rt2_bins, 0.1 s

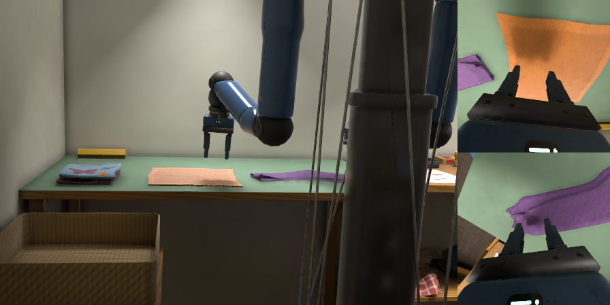R 412 -107 831, 0 0 -100, 54 84 0, 43. L 379 358 866, 7 4 -100, 8 100 4, 54. Base. Camera -1168 392 1102, 99 -5 -15, -4 -100 3

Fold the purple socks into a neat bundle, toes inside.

0 126 127 118 128 128 130 139 128 128 128 128 128 128 108 128 128 128
